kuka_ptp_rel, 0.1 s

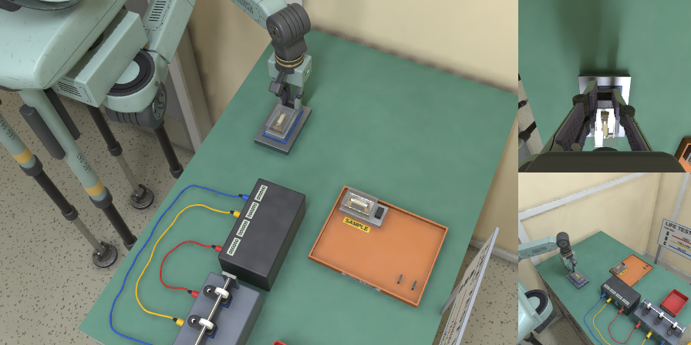R joints -101 104 70 127 66 97 62, 516 198 56, 0 0 -100, 100 -2 0, 21. Torso joints 577. Base. Camera 870 -547 1118, -27 43 -86, 90 43 -7

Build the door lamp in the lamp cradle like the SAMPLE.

PTP_REL {A1 0.00, A2 -0.05, A3 0.10, A4 0.02, A5 0.08, A6 -0.05, A7 0.01}
GRIP(14.9)
